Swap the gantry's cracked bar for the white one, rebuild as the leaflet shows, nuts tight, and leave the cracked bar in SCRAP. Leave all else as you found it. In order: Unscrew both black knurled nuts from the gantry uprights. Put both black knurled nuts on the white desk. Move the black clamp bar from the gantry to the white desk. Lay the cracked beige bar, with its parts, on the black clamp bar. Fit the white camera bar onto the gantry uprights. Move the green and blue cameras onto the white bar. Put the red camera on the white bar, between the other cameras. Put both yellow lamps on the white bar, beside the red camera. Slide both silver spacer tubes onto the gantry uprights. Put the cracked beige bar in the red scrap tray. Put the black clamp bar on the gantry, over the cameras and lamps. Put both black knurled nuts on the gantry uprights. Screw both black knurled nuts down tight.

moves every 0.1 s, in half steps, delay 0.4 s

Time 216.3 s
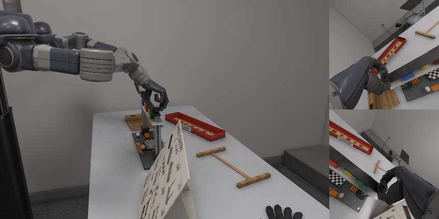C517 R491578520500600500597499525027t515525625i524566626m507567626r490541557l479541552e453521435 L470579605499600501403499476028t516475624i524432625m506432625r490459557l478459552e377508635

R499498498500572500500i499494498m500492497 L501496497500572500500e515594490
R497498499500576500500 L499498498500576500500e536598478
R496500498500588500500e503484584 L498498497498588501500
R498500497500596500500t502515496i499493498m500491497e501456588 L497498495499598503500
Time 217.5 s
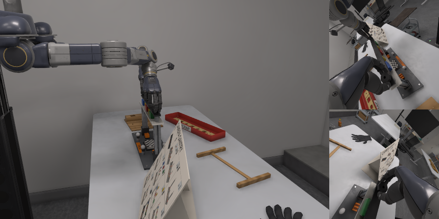C517 R492579520501600500514500401027t515525625i524567626m507568626r490543556l478542551e456517478 L470579605501600500486501599028t515475624i524432625m506432625r490457556l478458551e393528627

hold
hold
L497498495
R498498494
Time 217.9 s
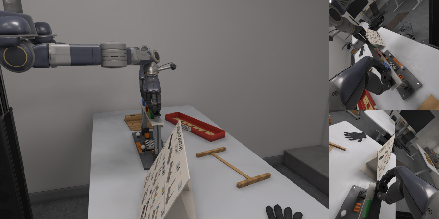C517 R492579520501600500507500400027t515525625i524567626m507568626r490543556l478542551e456517479 L470579605500600500493500600028t515475624i524432625m506431625r490457556l478458551e396528626

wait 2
R498498497t502513497m499493498 Lt500488497
R498498497500498500500t501506499i500497499m500496499 L498498497500498500500t500494499i500503499m500503499
R498498497500492500500t500499500i500501500m501500500 L498498497500492500500t500501500i500499500m500499500
R498498497500476500500t500498500i500502500m500502500 L498498497500476500500t500502500i500498500m500498500
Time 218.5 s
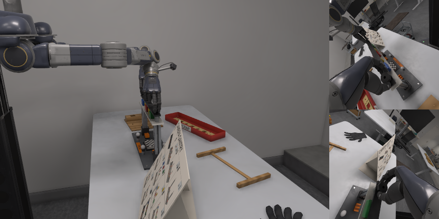C517 R492579520501600500507500400027t516524625i524566626m507567626r490543556l478542551e456517479 L470579605500600500493500600028t515475624i523432625m507431625r490457556l478458551e396528626

R498498497500458500500t500498500i500503500m500503500 L498498497500458500500t500503500i500497500m500497500
R498498497500430500500t499497500i500504500m500504500e508476454 L498498497502432499500t500503500i500496500m500496500e438512529
R496498498500408500500t499493500i500509500m500508500r500498502l500499502 L498498497502408499500t500506500i500493500m500494500r500502502l500501502
R495498496500404500500i500507500r500499504l500499503e505470427 L496498498499402498500t500505500i500495500r500501504l500501503e421502529
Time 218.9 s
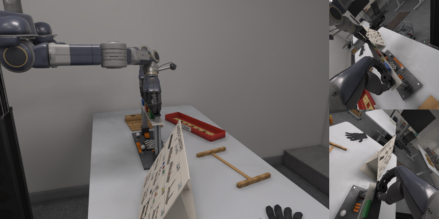C517 R492579520501600500510500400029t516523625i524567626m507567626r490543556l478542551e456517478 L470579605500600500490500600029t515476625i524432625m507431625r490457556l478458551e395528626

R497500495500406500500t499497499m500504499r500498507l501498506 L497496495499406498500r500503505l501502506
R498500497500414500500l500499504e496478426 L499498496500414500500t500501500r500501506l500501504
R499500498500420500500t500501500r500500504 L499498496499420498500
R499498498500424500500t500501500r500500502l500500502e489486433 L501498497499422498500r500500504l500500502
